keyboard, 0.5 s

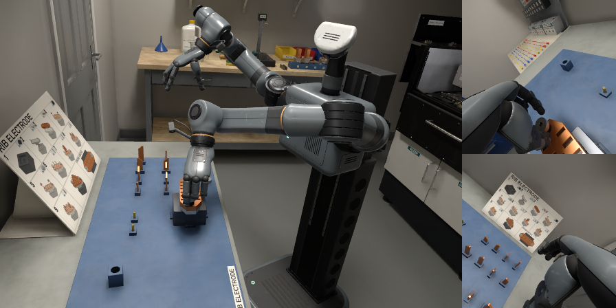R -129 344 1159, 0 100 0, -97 0 -23, 96, tips 17 -13 122, 29 106 123, 6 107 125, -18 107 121. L -58 524 764, 0 100 0, 0 0 100, 18, tips 17 -22 124, 26 -70 125, 6 -44 75, -13 -40 66. Base. Camera 650, 4 45 89, 100 -9 0

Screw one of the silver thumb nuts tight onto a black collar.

L> d2 w3 q23 x1
